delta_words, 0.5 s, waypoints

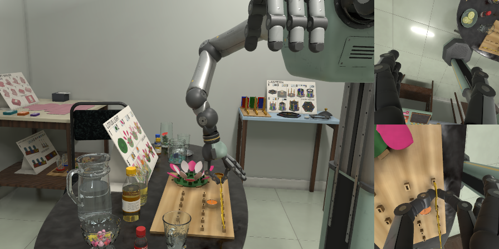R 137 452 1107, 25 97 -2, 96 -25 -9, 0, tips 0 -10 145, 23 85 142, 0 4 147, -23 84 143. L 106 -20 427, 0 100 0, -13 0 99, 126, tips 0 76 145, 23 -74 147, 0 -74 147, -23 -74 147. Base. Camera 530, 1 22 98, 100 -3 0

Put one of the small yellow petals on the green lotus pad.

R left 11 up 40 away 17 tipaway 8 cw 28 tipleft 3t500506497i500494503m500489495r500504496 L right 0 tipaway 0 B500500500
